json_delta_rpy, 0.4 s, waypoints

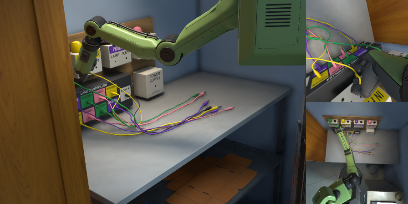R 693 -351 1045, 26 -74 -62, 39 66 -64, 9, tips 18 30 106, 18 64 108, 6 44 74, -10 40 67. Base. Camera 154 993 1455, 20 -91 -36, -98 -19 -6

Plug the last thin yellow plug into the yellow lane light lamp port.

{"arm": {"position": {"x": -3.2, "y": 0.4, "z": -1.3}, "rotation": {"roll": 0.3, "pitch": 0.4, "yaw": -0.5}, "grip": 0.08, "thumb": {"thumb_x": 0.0, "thumb_y": 2.0, "thumb_z": 0.0}, "index": {"index_x": 0.0, "index_y": -2.1, "index_z": 0.0}, "middle": {"middle_x": 0.2, "middle_y": 0.4, "middle_z": 0.4}, "ring": {"ring_x": 0.0, "ring_y": -0.1, "ring_z": -1.3}}}
